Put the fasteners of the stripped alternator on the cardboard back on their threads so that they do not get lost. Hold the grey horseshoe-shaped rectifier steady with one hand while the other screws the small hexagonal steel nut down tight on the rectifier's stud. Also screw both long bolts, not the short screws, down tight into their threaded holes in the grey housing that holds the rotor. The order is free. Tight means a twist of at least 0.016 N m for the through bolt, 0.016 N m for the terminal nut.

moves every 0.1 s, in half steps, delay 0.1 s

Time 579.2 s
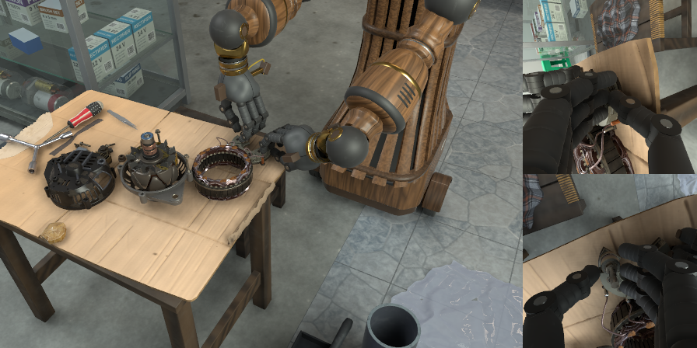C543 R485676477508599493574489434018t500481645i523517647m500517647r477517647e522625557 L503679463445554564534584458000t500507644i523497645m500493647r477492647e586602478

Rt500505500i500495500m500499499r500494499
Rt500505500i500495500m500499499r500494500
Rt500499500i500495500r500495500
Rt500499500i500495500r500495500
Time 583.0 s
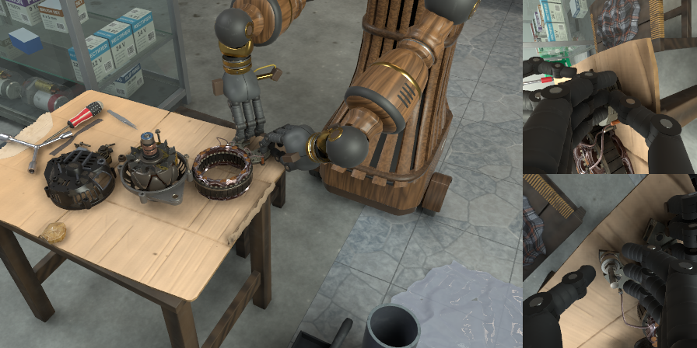C543 R486676478504599490541490410028t500476645i523521646m500522647r477522647e524625558 L503679463445554564534584458000t500507644i523497645m500493647r477492647e586602478

hold
R500490500 L502498501t500498499i500499501m500503499r500504499
R500476500500502500500t500496500i500505500m500504500r500504500 L503492499t500501500i500496501m500501499r500501499
R500462500504510500500t500488500i500513500m500513500r500513500 L507484493t500511500i500486501m500491499r500491499
R500454496506522501500t500480500i500520500m500520500r500520500 L513478487t500522501i500482501m500482500r500479500
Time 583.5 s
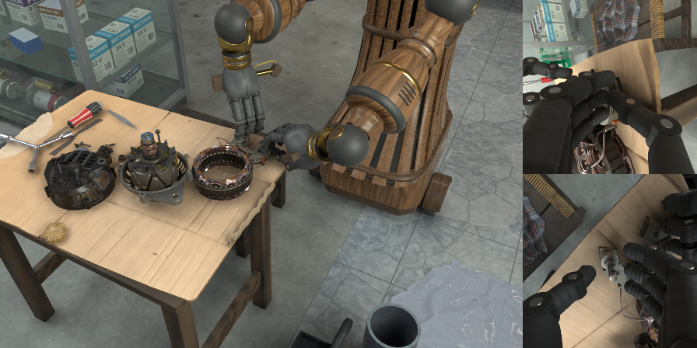C543 R485672478504600491540490409032t500475645i523524647m500524647r477524647e524625558 L503678463445554564535584458000t500508644i523495646m500492647r477493646e586604480

R501460484507538500500t500482500i500518500m500518500r500518500 L521472478i500481501m500481500
R499474471508552498500i500511500m500511500 L527468472t500514500i500486500r500487500
R497486463507560497500 L537466466
R497496458505562496500 L547466466
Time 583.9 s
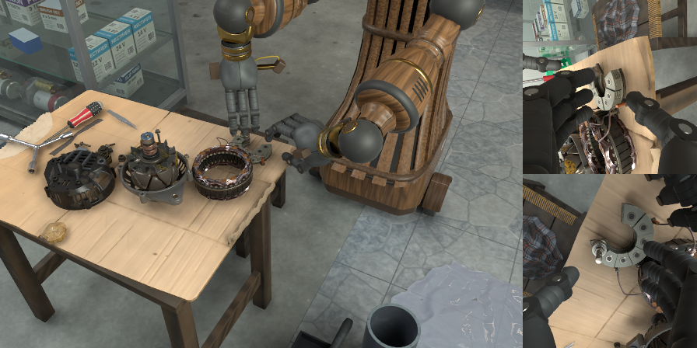C543 R485665473502600495508495400068t500457645i523543647m500543647r477543647e525623551 L508672458445555563535584458036t500527645i523475647m500474647r477474647e590607482

R496498457505562496500 L553466467
R495498459503560495500 L556464466
R496498465502550497500 L559466466
R498500473501538498500 L556468466
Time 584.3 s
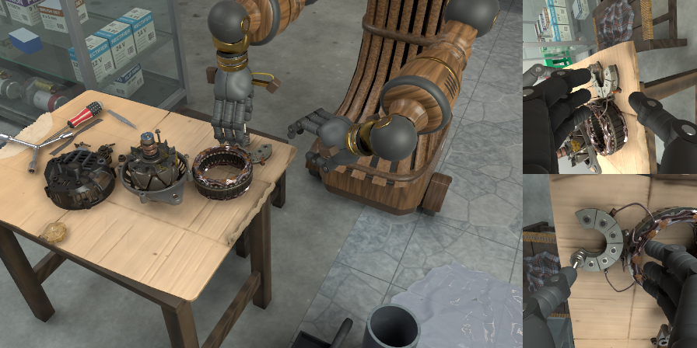C543 R484665464504600497463499407071t500455645i523543647m500544647r477544647e522620541 L521664450445555563535584458039t500529645i523472646m500472647r477472646e598612482

R499498486501522498500 L547472473
L537478478
L519488488
L507496497
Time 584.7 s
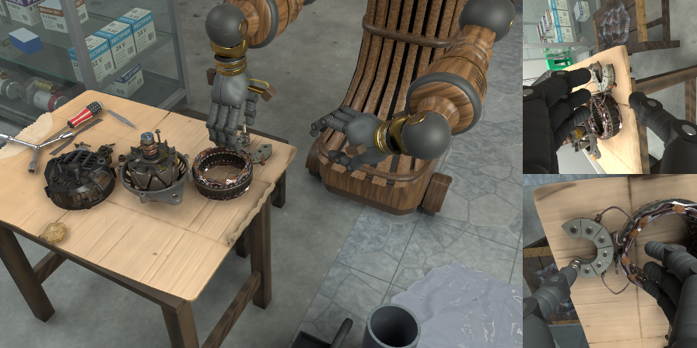C543 R484664461505600498450500413071t500455645i523543647m500544647r477544647e520618538 L530659444445555563535584458040t500529645i523472646m500472647r477472646e605614480

hold
hold
R503516499
R503534499
R503546499497502501500
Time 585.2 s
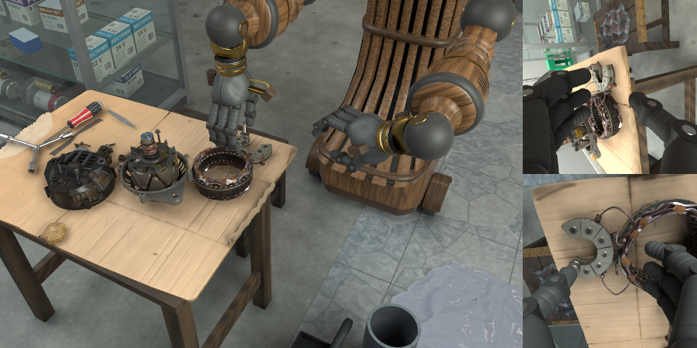C543 R484666461505600498450500413071t500455645i523543647m500544647r477544647e521618538 L531659444445554564535584458040t500529645i523472646m500472647r477472646e605614480

R502552497
R503544499
R503530499
R501520498
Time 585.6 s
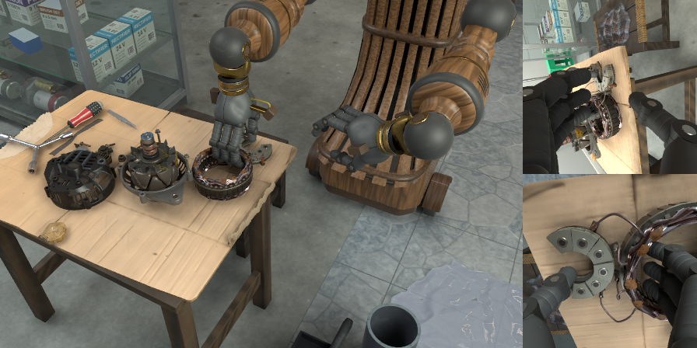C543 R485676461504600497450500414071t500455645i523543647m500544647r477544647e521619539 L530659444445554564535584458040t500529645i523472646m500472647r477472646e605614480

R500514500
R500508500
hold
hold
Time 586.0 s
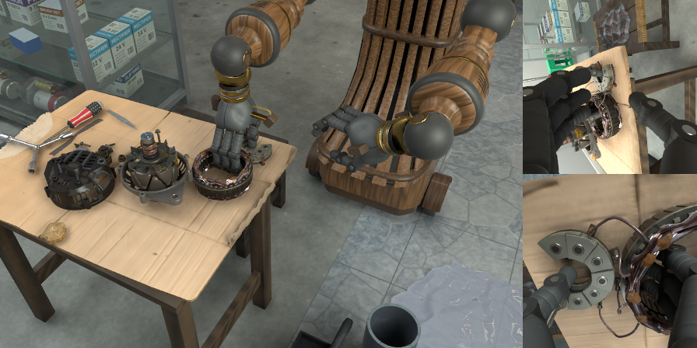C543 R485680461504600497450499414071t500455645i523543647m500544647r477544647e521619539 L530659444445554564535584458040t500529645i523472646m500472647r477472646e605614480

hold
Rt500505500i500495500m500495500r500495500
hold
Ri500495500m500495500r500495500
Rt500505500i500495500m500495500r500495500
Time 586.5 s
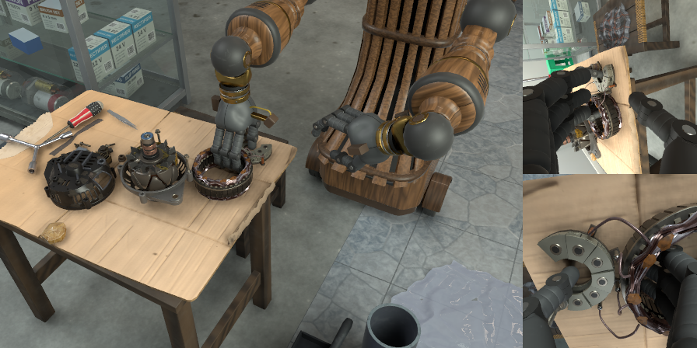C543 R485680461504600497450499414064t500458645i523540647m500540647r477540647e521619539 L530659444445554564535584458040t500529645i523472646m500472647r477472646e605614480

Rt500505500i500500499m500495500r500495500
Rt500505500i500501500m500495500r500495500
Rt500505500m500495500r500495500
Rt500505500m500495500r500500499
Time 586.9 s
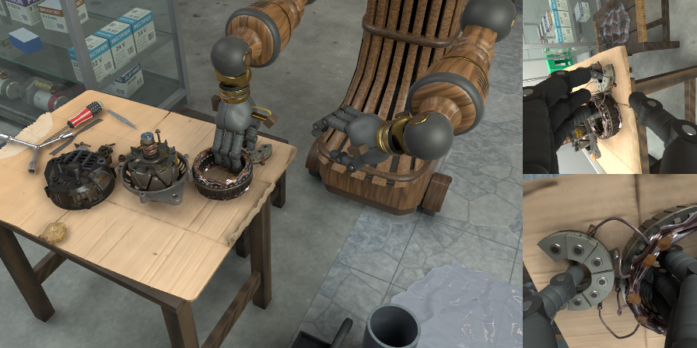C543 R485680461504600497450499414053t500463645i523540647m500534647r477536647e521619539 L530659444445554564535584458040t500529645i523472646m500472647r477472646e605614480

Rt500505500m500495500
Rt500505500m500494500
Rt500505500m500499500
Rt500506500
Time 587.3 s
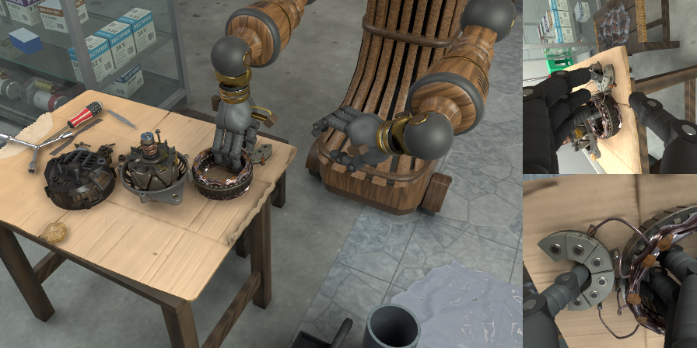C543 R485680460504600497450499414044t500469645i523541647m500530647r477537646e521619539 L530659444445554564535584458040t500529645i523472646m500472647r477472646e605614480

Rt500506500
Rt500501500m500498500
Rt500505498i500497500m500495499r500496500
Rt500512496i500493499m500490498r500492499
